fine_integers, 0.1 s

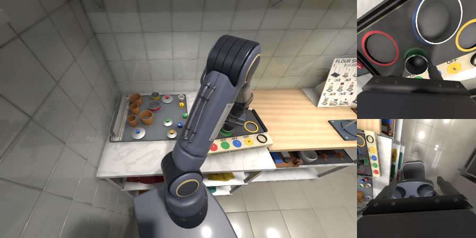R 369 -80 463, 0 0 -100, 0 -100 0, 110. L 403 375 80, 0 0 -100, 73 -68 0, 57. Base. Head 68 52. Camera 0 70 717, 23 57 -79, 93 -37 0
36875,-7969,46334,31409,1,-31,11000,40260,37477,8006,28823,12467,-89,5668,0,0,0,11864,9089

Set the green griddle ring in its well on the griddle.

36874,-7952,46340,31413,5,-17,11000,40249,37492,7929,28823,12461,-80,6769,5,4,-2,11842,9082
